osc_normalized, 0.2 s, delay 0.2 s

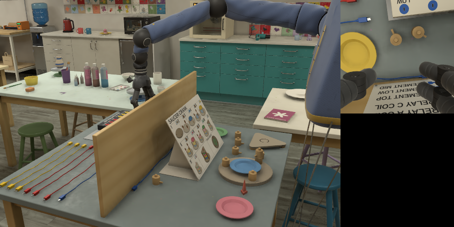R 937 -35 224, -2 0 -100, -23 -97 0, 56, tips 0 -40 176, 15 39 178, -15 38 178. Base. Camera 229 1478 786, 33 -88 -34, -94 -34 -2

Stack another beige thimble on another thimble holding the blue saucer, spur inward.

[0.057, 0.014, -0.262, 0.004, 0.001, -0.251, 0.27, 0.000, 0.000, 0.000, 0.000, 0.000, 0.000, 0.000, 0.000, 0.000, 0.000, 0.000, 0.000]
